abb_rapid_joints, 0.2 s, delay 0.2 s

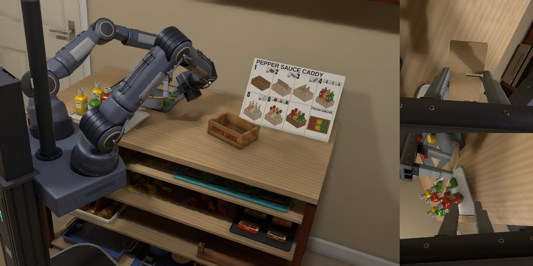R joints -2 38 2 89 30 55 -15, 519 -48 198, 0 71 -71, 0 -71 -71, 24. L joints -1 65 11 47 -4 89 -33, 576 83 131, -36 -38 -85, -60 -60 52, 53. Torso joints 585. Base. Camera -576 -1214 962, 63 59 -50, 71 -70 7
T_ROB_R: MoveAbsJ [-1.8,37.9,1.7,89.4,29.8,55.0,-14.8], vmax, fine, tool0;
T_ROB_R: g_MoveTo 24.3;
T_ROB_L: MoveAbsJ [-0.6,64.6,10.7,47.1,-3.6,89.1,-33.3], vmax, fine, tool0;
T_ROB_L: g_MoveTo 53.0;
Set_torso [585.3];
Set_base [0.0,0.0,0.0];

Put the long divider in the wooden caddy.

T_ROB_L: MoveAbsJ [3.1,52.8,13.2,71.8,11.2,62.9,-12.7], vmax, fine, tool0;
T_ROB_L: g_MoveTo 43.0;
Set_base [0.1,0.1,0.0];
